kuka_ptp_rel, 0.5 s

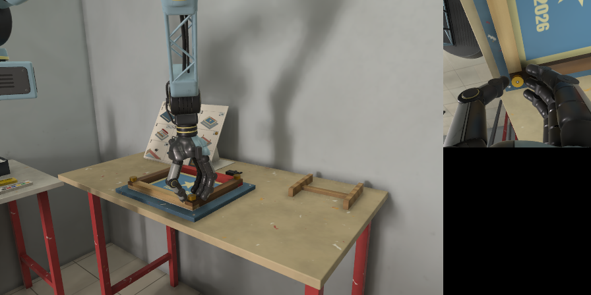R joints 52 68 41 124 80 -37 -118, 534 -119 68, 2 0 -100, 100 9 2, 32, tips 0 -28 176, 30 26 178, 0 27 178, -30 26 178. Torso joints 778. Camera 168 -948 433, 48 84 -25, 86 -50 -2

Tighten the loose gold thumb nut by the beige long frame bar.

PTP_REL {A1 -2.16, A2 -1.78, A3 -2.92, A4 -0.41, A5 1.88, A6 3.72, A7 -37.54}
GRIP(31.2)
